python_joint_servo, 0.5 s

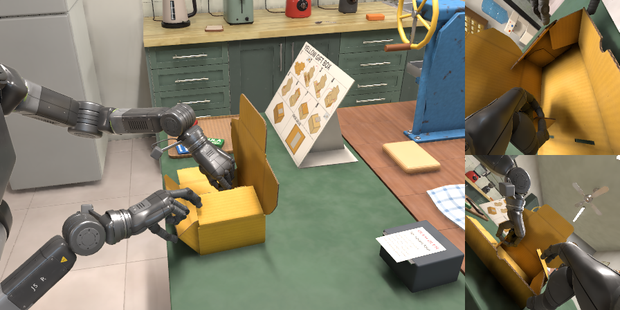R joints -13 2 -29 126 -22 -33 9, 404 -25 90, 70 13 -70, 65 31 70, 77, tips 15 1 125, 23 93 125, 6 93 125, -10 40 66, -21 39 60. L joints 41 35 -46 95 52 -60 -26, 529 142 34, 26 12 -96, -49 87 -2, 0, tips 16 -38 105, 19 -53 106, 7 -46 62, -10 -43 56, -22 -42 51. Torso joints 347. Base. Camera 331 -808 688, 20 85 -49, 97 -25 -3
right.servo_j([-0.228, 0.036, -0.499, 2.203, -0.389, -0.570, 0.150])
right.gripper.move(0.077)
right.move_thumb(0.015, 0.001, 0.125)
right.move_index(0.023, 0.093, 0.125)
right.move_middle(0.006, 0.093, 0.125)
right.move_ring(-0.010, 0.040, 0.066)
right.move_little(-0.021, 0.039, 0.060)
left.servo_j([0.721, 0.607, -0.806, 1.653, 0.900, -1.046, -0.449])
left.gripper.move(0.000)
left.move_thumb(0.016, -0.038, 0.105)
left.move_index(0.019, -0.053, 0.106)
left.move_middle(0.007, -0.046, 0.062)
left.move_ring(-0.010, -0.043, 0.056)
left.move_little(-0.022, -0.042, 0.051)
torso.move(0.347)
base.move(0.000, 0.000, 0.000)

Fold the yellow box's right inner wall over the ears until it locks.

right.servo_j([-0.157, 0.065, -0.511, 2.183, -0.365, -0.613, 0.179])
right.gripper.move(0.076)
right.move_index(0.024, 0.092, 0.125)
left.servo_j([0.705, 0.601, -0.817, 1.622, 0.901, -1.028, -0.467])
left.gripper.move(0.001)
left.move_thumb(0.021, -0.062, 0.089)
left.move_index(0.024, -0.033, 0.092)
left.move_middle(0.007, -0.045, 0.063)
left.move_little(-0.021, -0.042, 0.051)
